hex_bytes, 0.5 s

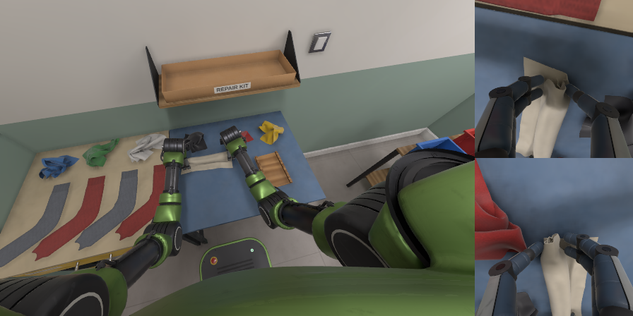R -40 802 520, 1 100 -5, 20 -5 -98, 31, tips 0 -25 145, 12 23 147, -12 23 146. L -277 803 463, 1 100 -5, -31 5 95, 31, tips 0 24 145, 12 -23 146, -12 -24 147. Base. Camera 1604, 0 85 52, 100 0 0

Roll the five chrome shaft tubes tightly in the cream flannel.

81D80B7D2800800800C2380080080080080080080080080081D8047CC800800800C2E800800800800800800800800800800800800
